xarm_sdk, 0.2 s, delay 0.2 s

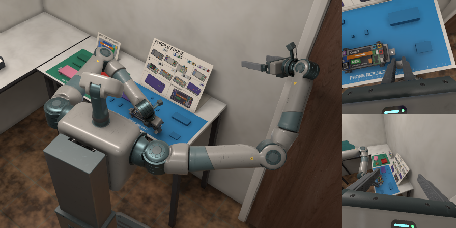R 591 -429 594, 44 78 -44, 83 -54 -13, 128. L 504 -15 24, 40 -9 -91, -21 -98 0, 20. Base. Camera -727 -650 1537, 64 29 -71, 46 -89 5
right.set_servo_cartesian([591.1, -429.4, 593.5, -163.8, -62.6, 42.4])
right.set_gripper_position(850)
left.set_servo_cartesian([504.3, -15.0, 23.7, 179.9, -24.0, -12.0])
left.set_gripper_position(134)
base.move(0.0, 0.0, 0.0)

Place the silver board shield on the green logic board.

right.set_servo_cartesian([590.8, -429.6, 593.6, -163.8, -62.6, 42.4])
left.set_servo_cartesian([528.4, 21.7, 53.2, 180.0, -24.0, -10.2])
left.set_gripper_position(113)
